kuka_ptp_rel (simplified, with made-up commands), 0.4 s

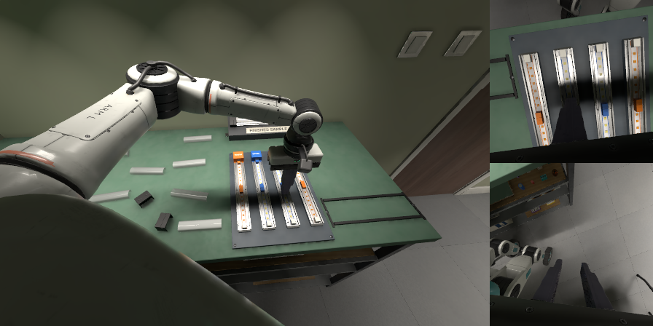R joints 114 102 -97 135 -82 105 30, 260 -400 153, 0 0 -100, 8 -100 0, 38. L joints 91 24 -101 89 92 -80 -80, 485 92 42, -1 0 -100, -58 82 0, 0. Torso joints 388. Base. Head 30 46. Camera 141 41 498, 60 35 -72, 50 -87 0

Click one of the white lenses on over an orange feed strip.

R: PTP_REL {A1 -0.03, A2 -0.12, A3 -0.04, A4 -0.11, A5 -0.01, A6 -0.04, A7 0.01}
L: PTP_REL {A1 3.03, A2 14.47, A3 0.32, A4 11.69, A5 0.59, A6 -1.91, A7 9.92}
L: GRIP(38.0)
SET_base({forward -0.3, left -0.1, turn_left -0.02})
